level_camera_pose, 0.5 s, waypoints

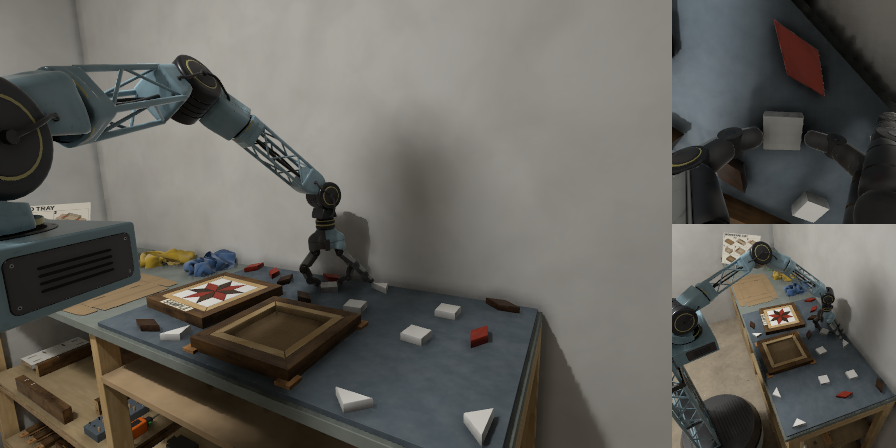R -37 387 1134, 2 100 0, 100 -2 8, 51, tips 0 -38 160, 30 120 161, 0 36 163, -30 124 157. Base. Camera 420, -1 17 98, 100 4 0
R491597533502600500600498508051t500500500i500500500m500500500r500500500 B500500500

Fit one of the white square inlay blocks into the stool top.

R491598533502600500600498508041t500504498i500503497m500491496r500498502
